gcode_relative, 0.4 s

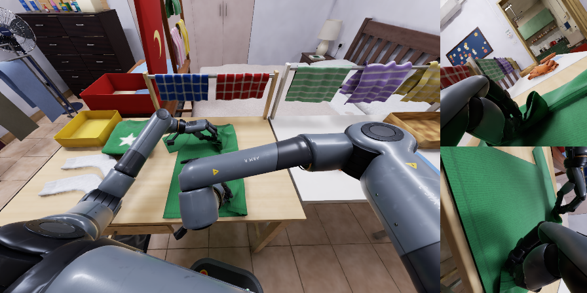R 334 63 805, 15 -51 -85, 81 55 -19, 0, tips 16 50 119, 24 54 124, 6 57 125, -13 51 121. L 602 185 816, 18 -57 -80, -39 71 -59, 0, tips 16 -48 120, 25 -59 125, 6 -57 123, -13 -54 121. Base. Head 15 47. Camera 127 21 1303, 66 18 -73, 26 -97 0

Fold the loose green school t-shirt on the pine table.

T1 G91 G1 X-1.6 Y-0.2 Z-0.1 A0.0 B0.0 C0.0 S6.1
T1 M100 (thumb) -4.4 -36.9 15.5
T1 M100 (index) 1.5 23.4 8.7
T1 M100 (middle) 0.0 14.3 4.2
T1 M100 (ring) -0.9 7.6 -0.6
T2 G91 G1 X-0.3 Y2.1 Z-0.2 A2.2 B0.7 C0.0 S8.2
T2 M100 (thumb) -3.9 37.2 16.2
T2 M100 (index) 1.9 -21.4 8.2
T2 M100 (middle) 0.0 -10.7 4.4
T2 M100 (ring) -1.0 -7.8 0.0
